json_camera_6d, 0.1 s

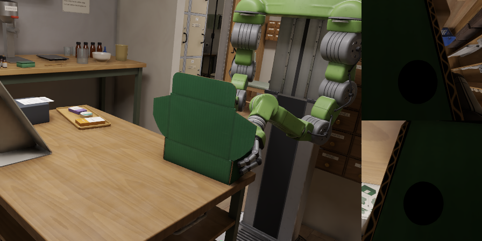R -18 84 1020, -61 66 -43, 78 41 -48, 3, tips 19 -14 145, 18 5 145, -18 0 144, -18 -19 145. L 158 131 902, -45 70 -56, 83 9 -55, 6, tips 18 10 142, 18 -12 143, -18 -7 141, -18 14 143. Base. Camera 1277, 9 -95 -30
{"right": {"position": [-0.018, 0.084, 1.020], "rotation": [0.143, 0.631, 0.762, 0.776, 0.407, -0.483], "gripper": 0.003, "thumb": [0.019, -0.014, 0.145], "index": [0.018, 0.005, 0.145], "middle": [-0.018, 0.000, 0.144], "ring": [-0.018, -0.019, 0.145]}, "left": {"position": [0.158, 0.131, 0.902], "rotation": [0.341, 0.708, 0.618, 0.828, 0.086, -0.555], "gripper": 0.006, "thumb": [0.018, 0.010, 0.142], "index": [0.018, -0.012, 0.143], "middle": [-0.018, -0.007, 0.141], "ring": [-0.018, 0.014, 0.143]}, "base": [0.000, 0.000, 0.000]}

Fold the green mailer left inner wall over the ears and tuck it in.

{"right": {"position": [-0.018, 0.084, 1.019], "rotation": [0.130, 0.632, 0.764, 0.782, 0.408, -0.471], "gripper": 0.000, "thumb": [0.019, 0.004, 0.136], "index": [0.018, -0.022, 0.128], "middle": [-0.017, -0.022, 0.131], "ring": [-0.017, 0.012, 0.129]}, "left": {"position": [0.156, 0.148, 0.907], "rotation": [0.356, 0.704, 0.615, 0.821, 0.079, -0.566], "gripper": 0.000, "thumb": [0.018, 0.008, 0.141], "index": [0.018, -0.008, 0.141], "middle": [-0.018, -0.005, 0.140], "ring": [-0.018, 0.008, 0.141]}, "base": [0.000, 0.000, 0.000]}
